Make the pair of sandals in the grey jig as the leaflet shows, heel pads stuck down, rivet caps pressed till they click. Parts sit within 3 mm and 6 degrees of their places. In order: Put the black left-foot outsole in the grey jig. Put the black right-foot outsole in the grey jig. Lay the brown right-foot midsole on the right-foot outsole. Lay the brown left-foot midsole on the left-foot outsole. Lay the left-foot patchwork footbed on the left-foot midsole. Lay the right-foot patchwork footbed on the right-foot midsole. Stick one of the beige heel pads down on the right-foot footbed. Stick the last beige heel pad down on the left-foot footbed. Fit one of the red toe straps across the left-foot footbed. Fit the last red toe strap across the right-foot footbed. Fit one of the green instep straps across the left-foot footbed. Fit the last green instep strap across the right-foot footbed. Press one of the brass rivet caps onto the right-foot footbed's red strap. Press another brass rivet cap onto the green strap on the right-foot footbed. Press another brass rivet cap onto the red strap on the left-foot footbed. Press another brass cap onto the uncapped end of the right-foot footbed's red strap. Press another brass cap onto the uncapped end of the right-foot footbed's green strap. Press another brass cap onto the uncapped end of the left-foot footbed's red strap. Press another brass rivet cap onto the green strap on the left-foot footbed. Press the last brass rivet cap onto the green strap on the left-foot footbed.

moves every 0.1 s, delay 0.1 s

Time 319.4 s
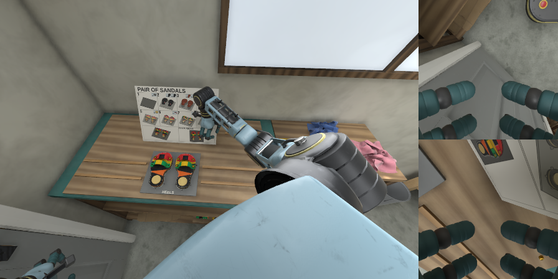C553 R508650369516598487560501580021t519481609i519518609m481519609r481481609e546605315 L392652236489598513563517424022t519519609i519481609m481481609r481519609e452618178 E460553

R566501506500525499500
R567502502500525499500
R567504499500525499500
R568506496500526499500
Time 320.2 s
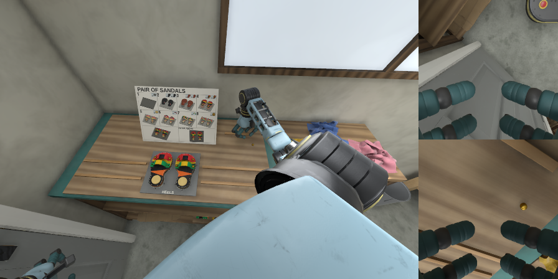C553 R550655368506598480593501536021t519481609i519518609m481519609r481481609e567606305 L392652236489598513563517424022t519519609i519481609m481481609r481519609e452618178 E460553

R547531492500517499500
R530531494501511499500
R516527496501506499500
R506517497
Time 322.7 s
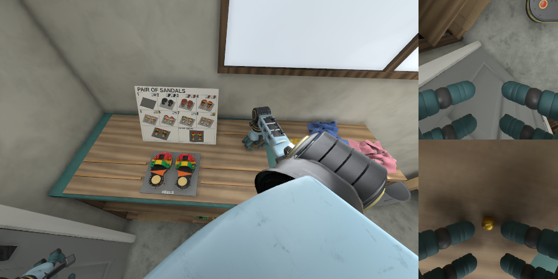C553 R562677366505598479598500520021t519481609i519518609m481519609r481481609e566608303 L392652236489598513563517424022t519519609i519481609m481481609r481519609e452618178 E460553

hold
Rt500500501i500501501
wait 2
Rt500504500i500495500m500495500r500505500
Rt500505500
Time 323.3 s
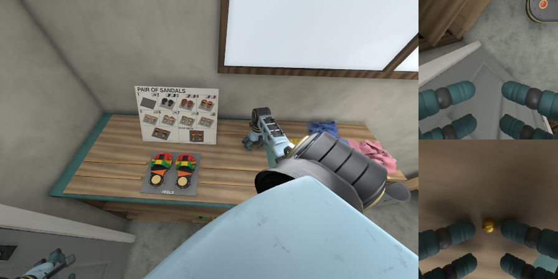C553 R562677367505598480598500520021t519482609i519519609m481519609r481481609e566608303 L392652236489598513563517424022t519519609i519481609m481481609r481519609e452618178 E460553

Rr500505500
Rt500504500i500495500m500495500r500505500
Rt500504501i500496501m500495500r500505500
Rt500504501i500496501r500505500
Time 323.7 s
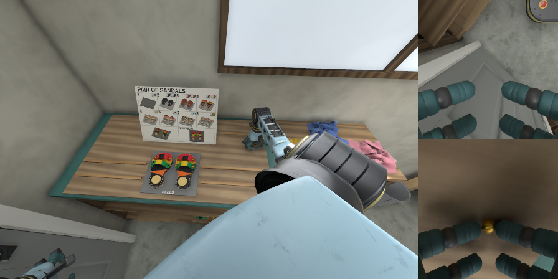C553 R562677366505598480598500520009t519488608i519513608m481513609r481487609e566608303 L392652236489598513563517424022t519519609i519481609m481481609r481519609e452618178 E460553

Rt500499500i500501500m500495500r500505500
Rt500498500i500501500m500495500r500505500
Rm500495500r500505500
Rt500500501m500499500r500500499
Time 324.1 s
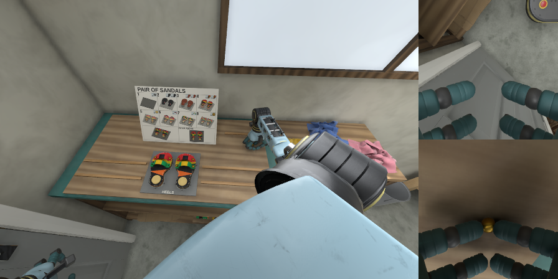C553 R562677367505598480598499520008t519488609i519512609m481508609r481493609e566608303 L392652236489598513563517424022t519519609i519481609m481481609r481519609e452618178 E460553

Rt500503499i500496498m500498498r500503497
Rm500498497
hold
R500498499t500502499m500497498r500503498
R500496499i500497499
R500493499
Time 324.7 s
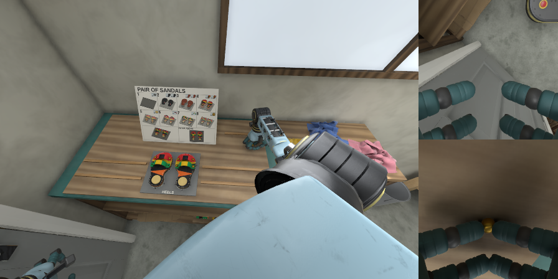C553 R562677366505598480598499520005t519489608i519511608m481507608r481494608e566608303 L392652236489598513563517424022t519519609i519481609m481481609r481519609e452618178 E460553

R500491499i500497499
R500488499t500501499i500497499r500504498
R499485498t500502500m500496498
R497481499500499500500t500502499i500497498r500505497
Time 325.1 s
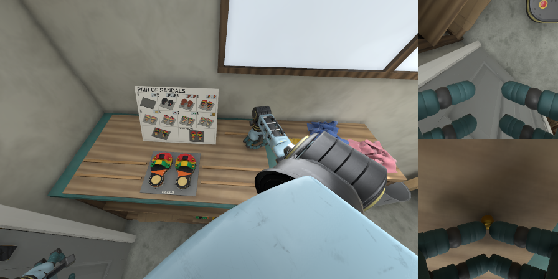C553 R562674366505598480598499520002t519490608i519509608m481507608r481494608e567608302 L392652236489598513563517424022t519519609i519481609m481481609r481519609e452618178 E460553

R492477499500498500500
R485474499500496500500
R475472500500493500500t500503498i500495497m500494496r500506496e499498503
R463472500500490500500t500504498m500493496
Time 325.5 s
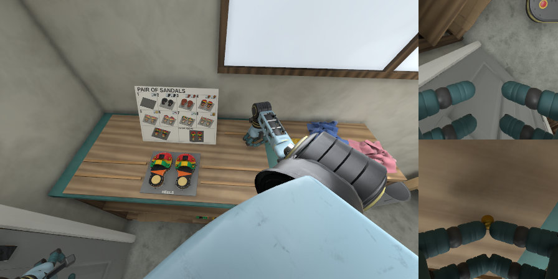C553 R559668366505598480598499522002t519491608i519509608m481507608r481495608e568608302 L392652236489598513563517424022t519519609i519481609m481481609r481519609e452618178 E460553

R450474500500487500500t500505497i500493495m500492495r500507495
R439479500500485501500i500492494m500492494r500508494
R432484499499483501500t500505496i500491493m500491493r500509493
R429489497499481501500t500506496r500510493
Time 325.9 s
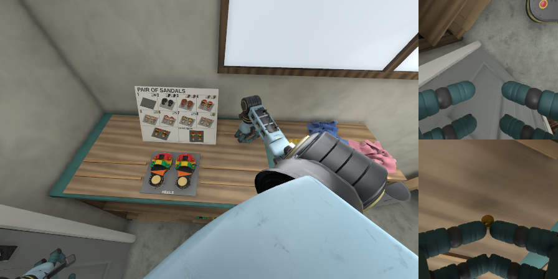C553 R543660367508598481593499536002t519491608i519509608m481506608r481495608e562609305 L392652236489598513563517424022t519519609i519481609m481481609r481519609e452618178 E460553

R428493495500480500500i500490493m500490493
R427496491500480501500
R427497488500480501500
R428498485500480501500t500504498m500489492r500511492
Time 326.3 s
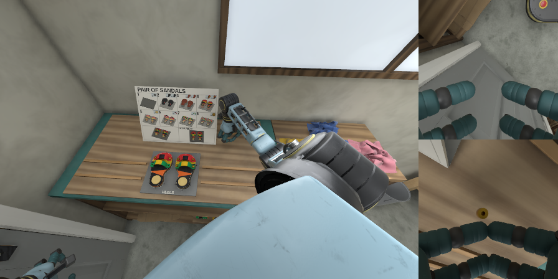C553 R520658365512598483583499555000t519494606i519505606m481506608r481495608e551609309 L392652236489598513563517424022t519519609i519481609m481481609r481519609e452618178 E460553

R429499481500480501500i500494496
R430499477500480501500
R431499473500480501500
R432499470501480501500i500493495
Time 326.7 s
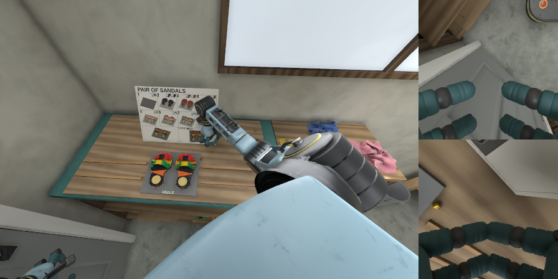C553 R498658360516598486569499572000t519494607i519505606m481506608r481495609e538609310 L392652236489598513563517424022t519519609i519481609m481481609r481519609e452618178 E460553

R449499475501485501500t500504497
R470499484t500501499i500497498m500493495r500507495
Rt500498501i500502501m500498499r500502499
Rm500499499
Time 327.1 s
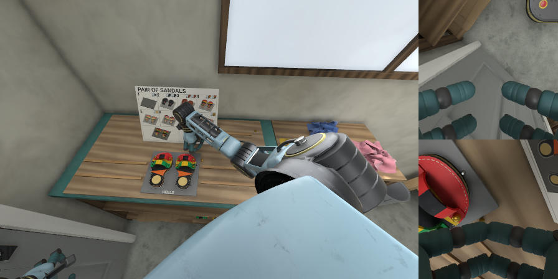C553 R483658353518598489557499582000t519494607i519505607m481506609r481495609e531609309 L393652236489598513563517424022t519519609i519481609m481481609r481519609e453618178 E460553

Ri500502501r500501498
Rt500501500i500499499m500497497r500503497
Rt500502499i500497498m500495495r500505495
Rt500499500i500501499m500500497r500500497
Rt500491501i500509501m500510500r500489500
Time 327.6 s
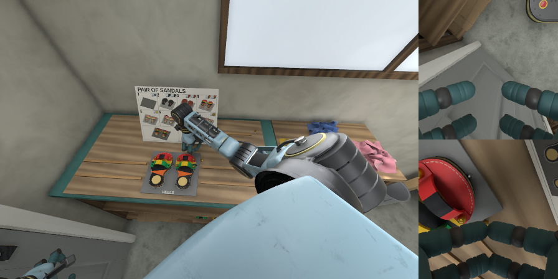C553 R482658353517598489557499582000t519493607i519507607m481507608r481494608e531609309 L392652236489598513563517424022t519519609i519481609m481481609r481519609e452618178 E460553

Rt500486502i500514502m500517501r500482501
Ri500513502
Rm500509501
Rt500498500r500497500
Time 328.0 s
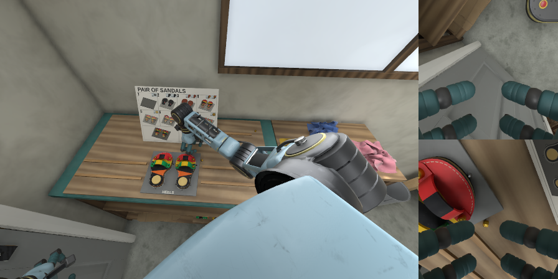C553 R482658353517598489557499582024t519479609i519520609m481522609r481478609e531609309 L392652236489598513563517424022t519519609i519481609m481481609r481519609e452618178 E460553

hold
Rm500499500
Rr500501500
hold
Rm500499500r500501500
Rr500501500
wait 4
R502500499
hold
hold
hold
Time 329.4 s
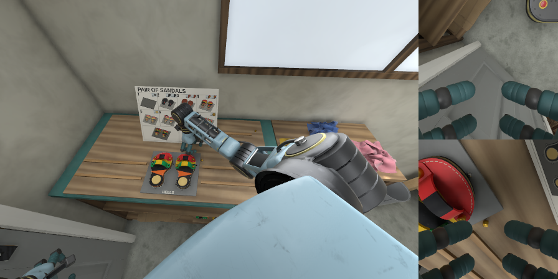C553 R482658353517598489557499582026t519479609i519521609m481521609r481479609e531609309 L392652236489598513563517424022t519519609i519481609m481481609r481519609e452618178 E460553

hold
R501492500
R501486499
R501486499
R501491499
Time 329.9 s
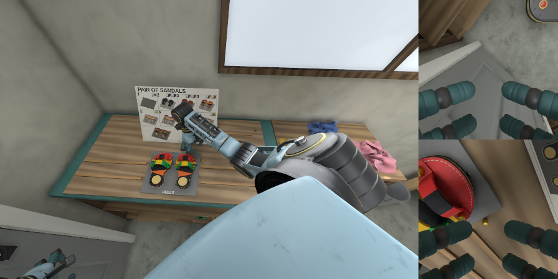C553 R482655353517598489557499582026t519479609i519521609m481521609r481479609e531609309 L392652236489598513563517424022t519519609i519481609m481481609r481519609e452618178 E460553

hold
hold
hold
hold
